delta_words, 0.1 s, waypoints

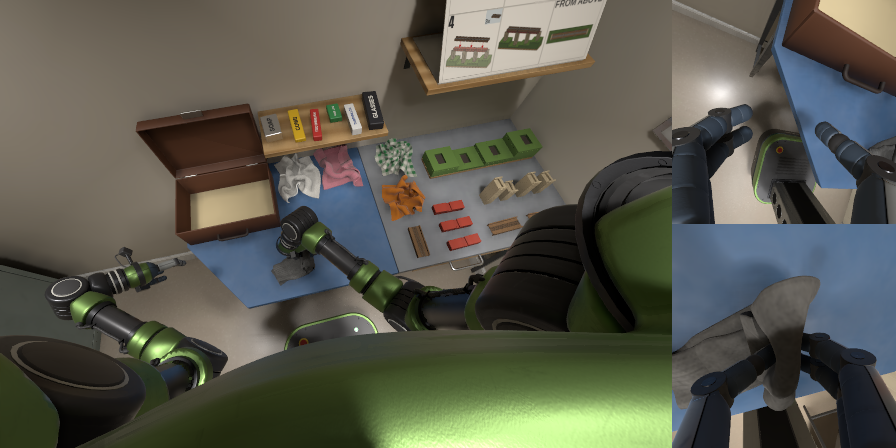R -98 884 293, 27 96 9, 92 -28 28, 8, tips 0 -12 144, 12 13 145, -12 13 146. L -498 817 218, 15 91 39, 87 -31 38, 60, tips 0 39 145, 12 -38 147, -12 -38 146. Base. Camera 939, 0 91 41, 100 0 0

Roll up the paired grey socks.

R left 11 near 4 tipaway 5 ccw 3 tipright 16 close 8t500505498i500496499m500495498 L right 0 cw 1 open 1t500500500i500500500m500500500 B500500500
